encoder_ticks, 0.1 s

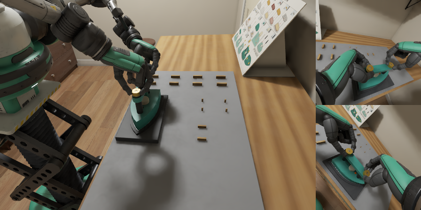R joints 162 21 -143 127 87 -29 77, 444 -40 142, 1 -1 -100, 93 37 1, 15, tips 16 32 124, 25 61 126, 5 63 125, -10 42 56, -22 42 51. L joints 114 74 -119 134 47 -18 108, 446 65 130, 0 -82 -57, -100 1 -1, 9, tips 17 -29 124, 16 -62 124, 7 -45 63, -10 -43 56, -22 -42 51. Torso joints 229. Base. Camera 615 -492 442, -19 78 -60, 98 18 -9
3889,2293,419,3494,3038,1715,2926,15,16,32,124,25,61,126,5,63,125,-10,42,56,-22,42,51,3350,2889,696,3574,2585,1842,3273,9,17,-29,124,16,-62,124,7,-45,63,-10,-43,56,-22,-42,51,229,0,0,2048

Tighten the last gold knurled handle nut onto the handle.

3828,2265,519,3477,3018,1470,3208,1,16,45,120,22,52,122,6,55,122,-11,42,56,-21,42,51,3344,2884,692,3569,2584,1840,3275,0,17,-46,119,18,-49,120,7,-45,63,-10,-43,56,-21,-42,51,229,0,0,2048
